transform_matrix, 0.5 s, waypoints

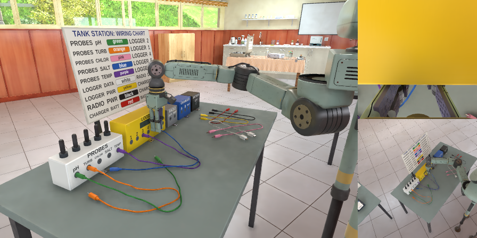R 803 -61 56, 0 0 -100, 0 -100 0, 24. Base. Camera 275 750 436, 44 -83 -34, -89 -47 0
matrix: 1.000 0.000 0.001 0.803 0.000 -1.000 0.000 -0.061 0.001 0.000 -1.000 0.056; gripper: 0.024
base: 0.000 0.000 0.000

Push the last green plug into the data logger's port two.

matrix: 0.989 -0.148 -0.003 0.757 -0.148 -0.989 -0.003 -0.013 -0.002 0.003 -1.000 0.087; gripper: 0.056
